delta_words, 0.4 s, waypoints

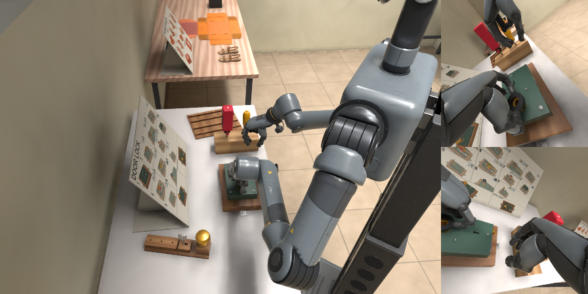R 125 862 939, -1 100 0, -93 -1 38, 24, tips 17 26 124, 25 67 125, 6 67 125, -13 40 67. L 67 923 780, 3 100 -1, 24 -2 -97, 22, tips 17 -20 108, 26 -72 109, 6 -44 66, -13 -41 59. Base. Camera 1005, 0 69 73, 100 1 0

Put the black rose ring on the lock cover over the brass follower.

R right 0 open 1t500499500i500500500r500500500 L down 3 away 1 tipaway 0 close 15t501497499i500503499m500500500r500500500 B500500500
